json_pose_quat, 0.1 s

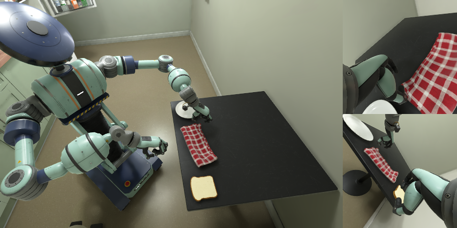R 592 32 151, 37 -8 -93, 52 84 14, 18, tips 17 24 107, 17 70 108, 6 44 75, -10 40 66. L 604 384 49, -4 -8 -100, -87 -48 7, 24, tips 16 -20 107, 17 -74 108, 6 -44 74, -10 -41 66. Camera 884 -186 826, -44 50 -75, 78 62 -5
{"right": {"position": [0.592, 0.032, 0.151], "rotation": [0.193, 0.279, 0.941, 0.016], "gripper": 0.018, "thumb": [0.017, 0.024, 0.107], "index": [0.017, 0.070, 0.108], "middle": [0.006, 0.044, 0.075], "ring": [-0.010, 0.040, 0.066]}, "left": {"position": [0.604, 0.384, 0.049], "rotation": [0.043, 0.861, -0.508, 0.005], "gripper": 0.024, "thumb": [0.016, -0.020, 0.107], "index": [0.017, -0.074, 0.108], "middle": [0.006, -0.044, 0.074], "ring": [-0.010, -0.041, 0.066]}}

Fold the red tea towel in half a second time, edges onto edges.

{"right": {"index": [0.016, 0.070, 0.108]}, "left": {"position": [0.601, 0.381, 0.040], "rotation": [0.053, 0.893, -0.446, 0.007], "thumb": [0.017, -0.020, 0.107]}}
